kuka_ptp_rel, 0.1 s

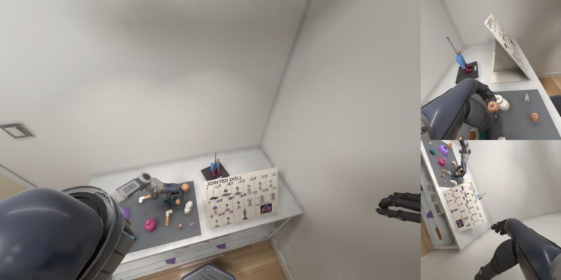R joints 91 65 -45 114 98 -101 -49, 358 -363 555, 30 -17 -94, 51 86 0, 96, tips 15 -12 123, 21 106 124, 4 106 125, -13 107 122, -28 104 102. L joints 86 48 -109 57 110 -54 -70, 369 330 115, -22 -31 -93, -82 57 1, 19, tips 16 -29 124, 24 -63 125, 6 -64 125, -10 -43 56, -22 -41 51. Torso joints 782. Base. Camera 110 30 910, 69 27 -68, 36 -93 0

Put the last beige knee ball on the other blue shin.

L: PTP_REL {A1 0.35, A2 0.01, A3 -0.59, A4 1.89, A5 -0.75, A6 3.77, A7 4.68}
L: GRIP(4.7)
